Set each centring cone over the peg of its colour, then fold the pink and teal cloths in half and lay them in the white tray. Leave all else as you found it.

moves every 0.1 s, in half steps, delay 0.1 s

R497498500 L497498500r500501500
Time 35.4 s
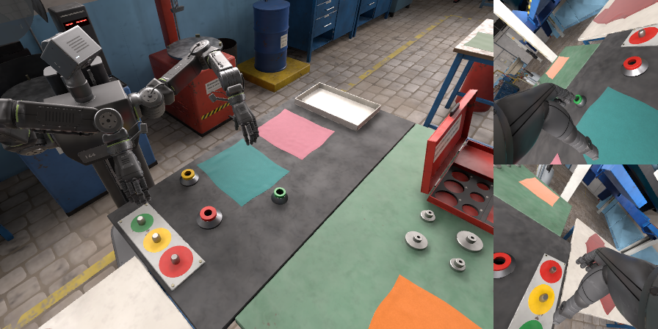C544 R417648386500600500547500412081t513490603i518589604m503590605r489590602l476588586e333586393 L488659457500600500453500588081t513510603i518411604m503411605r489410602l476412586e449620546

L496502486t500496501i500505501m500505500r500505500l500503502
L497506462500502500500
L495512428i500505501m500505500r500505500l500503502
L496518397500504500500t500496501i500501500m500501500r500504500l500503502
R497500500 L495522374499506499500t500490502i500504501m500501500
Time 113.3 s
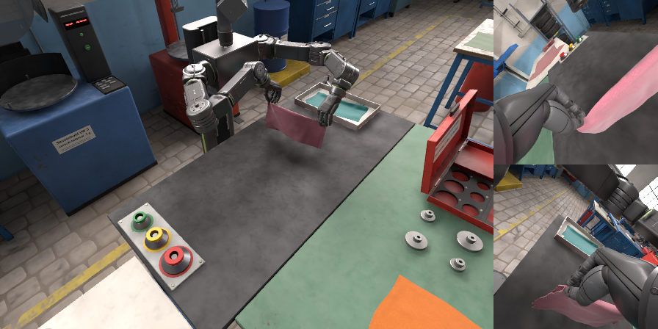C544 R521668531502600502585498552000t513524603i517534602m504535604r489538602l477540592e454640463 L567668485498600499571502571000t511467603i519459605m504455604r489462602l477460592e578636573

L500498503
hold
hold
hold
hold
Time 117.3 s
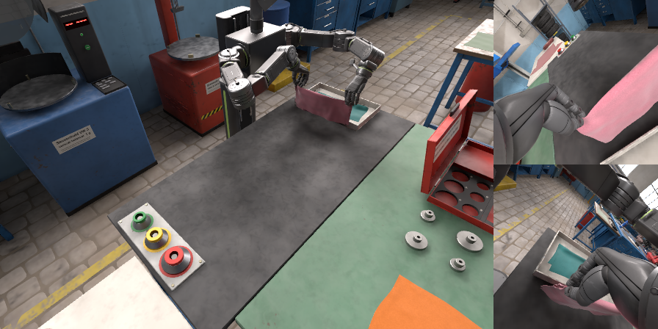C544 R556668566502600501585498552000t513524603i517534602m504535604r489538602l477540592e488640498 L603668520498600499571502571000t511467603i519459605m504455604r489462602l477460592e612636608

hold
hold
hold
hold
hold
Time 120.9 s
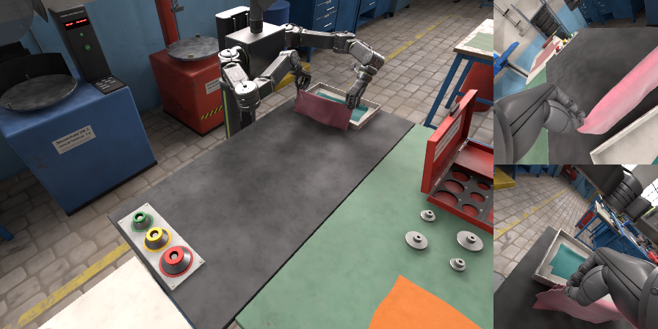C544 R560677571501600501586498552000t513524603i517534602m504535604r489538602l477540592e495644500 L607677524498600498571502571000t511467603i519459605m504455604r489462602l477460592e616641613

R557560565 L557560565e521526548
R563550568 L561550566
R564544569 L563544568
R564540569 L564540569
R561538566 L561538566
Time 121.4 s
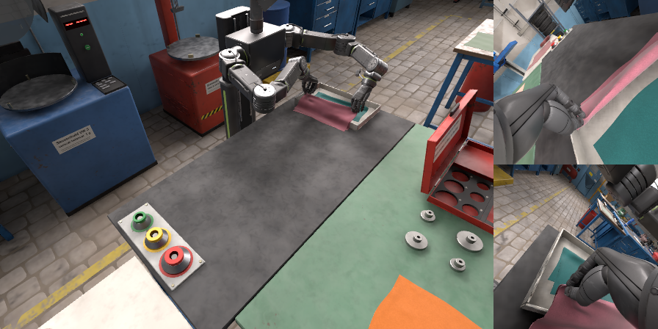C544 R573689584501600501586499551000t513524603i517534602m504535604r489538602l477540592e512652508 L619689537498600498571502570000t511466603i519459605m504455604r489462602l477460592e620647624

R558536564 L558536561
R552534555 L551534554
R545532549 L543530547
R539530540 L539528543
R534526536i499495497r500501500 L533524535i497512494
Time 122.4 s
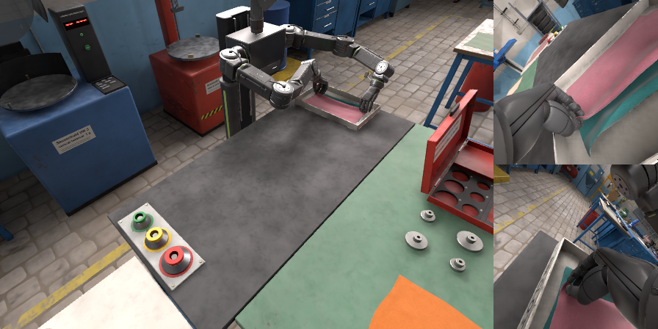C544 R590701601501600501586498551007t513526603i518545605m503545605r489548603l475549593e529659524 L636701554498600498571502570005t512469603i518453606m504448604r489452603l475450593e622653634

Ri499505499m500506499r501505500l501505499 Lt500505501i500495500m500497501r501495500l501496499
Rm500503500
Rr500501500
Lm500501500
hold
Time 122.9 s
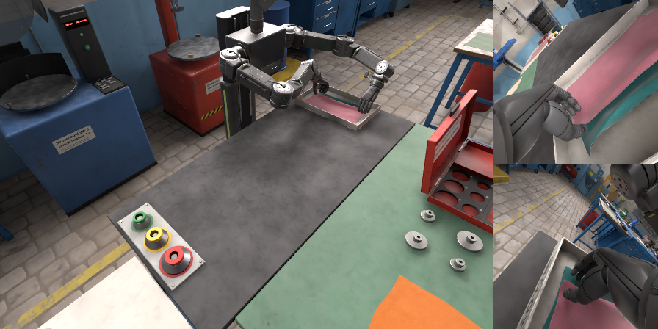C544 R590701601501600501586498551025t513521605i517558605m503558605r490558602l477560591e529659524 L636701554498600498571502570024t513479605i518442606m504442606r490442602l476440592e622653634

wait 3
R499498501 L499498501
R506498511 L506498511
R517498520 L517496520e502490507
R524498527 L524496527e502488510
R526498528 L526496528e503480508
R517498520 L517496520
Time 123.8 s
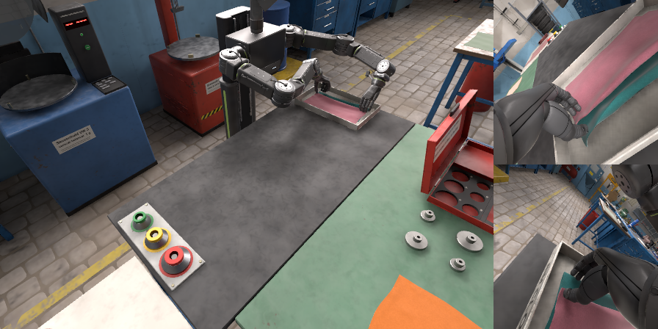C544 R594701605501600501586498551025t513521605i517558605m503558605r490558602l477560591e533659528 L640700557498600498571503570024t513479605i518442606m504443606r490442602l476440592e622651636

L508498512
hold
hold
R497498500 L497498500
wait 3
R496498499
hold
hold
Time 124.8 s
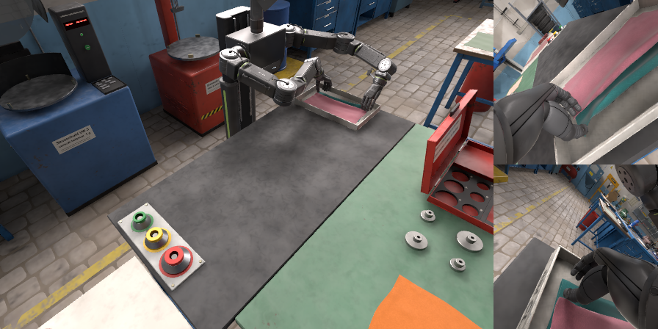C544 R595701606501600501586498551025t513521605i517558605m503558605r490558602l477560591e533659530 L641700559498600498571502570024t513479605i518442606m504443606r490442602l476440592e623650637

hold
R497478500 L497478500
R497456500 L497456500e503476497
R496426499500502500500 L497426500500498500500e504450501
R494406497500504500500t500498500i500502501m500502500r500502500l500502500e510418492 L499404501500496500500t500502500i500498500m500497500r500497500l500498500e506432505
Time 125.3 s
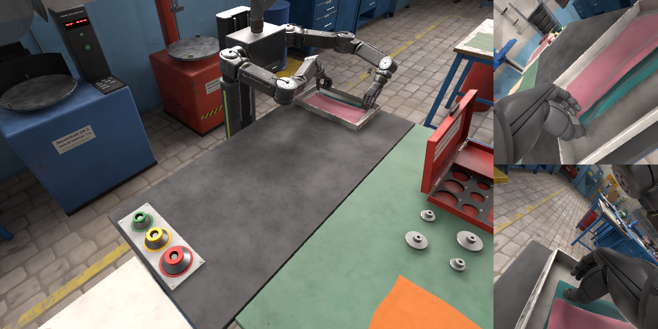C544 R595695606501600501586498551025t513521605i517558605m503558605r490558602l477560591e534656529 L641695559498600498571502570024t513479605i518442606m504443606r490442602l476440592e623647637

R490392493500514500500t500492500i500508501m500508500r500508500l501507500e507382490 L505390510501486499500t500508500i500492500m500492500r500492500l500492500e504430514
R485386487499522501500t500487500i500513500m500513500r500513500l500513500e500360492 L511386515501478499500t500513500i500487500m500487500r500487500l500487500
R481392483499530501500t500483500i500516500m500515500r500515500l501514500e490358496 L515392519501470499500t500517500i500483500m500484500r500487500l501486499
R478404480497534503500t500483499i500516499m500516499r500515500l500513498e482368500 L517404520501466499500t500516500i500484500m500484500r500484500l501488498
R481424483499530501500m500511500r500511500e482398502 L514422518501470499500
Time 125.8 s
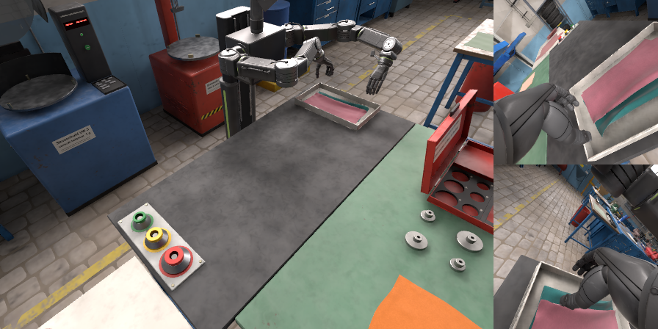C544 R593675603501600500592499540053t512507605i517573606m503572606r489572602l477574592e534635528 L644675561499600499562501579053t512493605i518427606m504428606r490429603l477425592e624636641

R482442487500524503500l500505498 L509442514501476499500l500495498
R488464492t500498500 L505464507
Lt500501500
L499494501501498501500
hold
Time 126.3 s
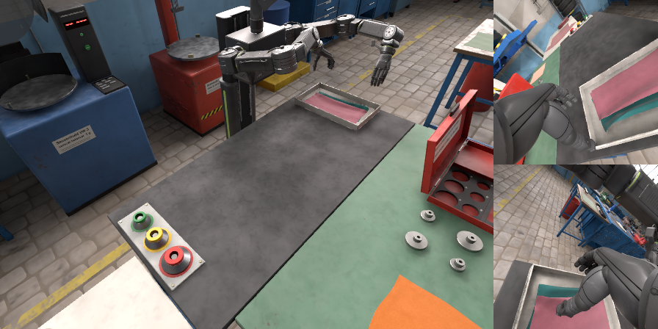C544 R590666601500600500596500528070t512498604i518581605m503580606r489581602l477581589e531621528 L646666563500600500551500586070t512502605i518420606m504420606r490420603l477420590e623631646

hold
hold
hold
hold
hold
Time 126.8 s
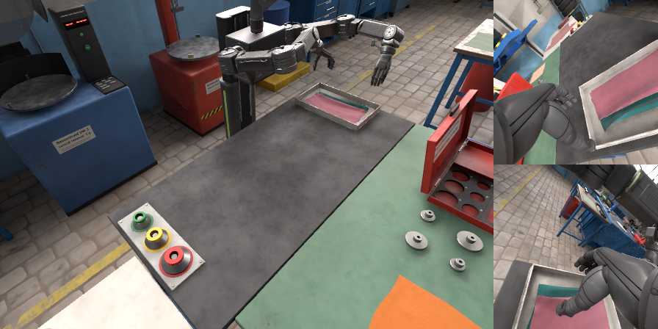C544 R590666601500600500596500528070t512498605i518581605m503580606r489581602l477581589e531621528 L646666563499600500551500586070t512502605i518420606m504420606r490420603l477420590e623631645

hold
hold
hold
hold
hold
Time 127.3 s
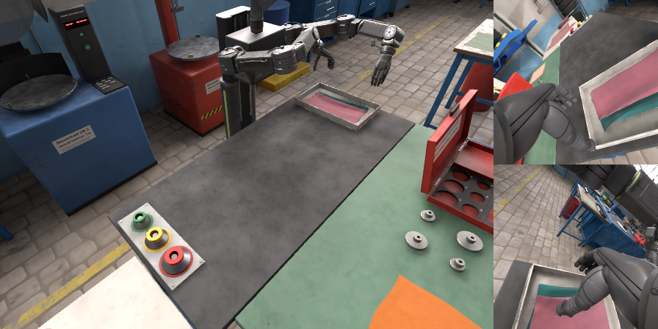C544 R590666601500600500596500528070t512498605i518581605m503580606r489581602l477581589e531621528 L646666563499600500551500586070t512502605i518420606m504420606r490420603l477420590e623631645

done
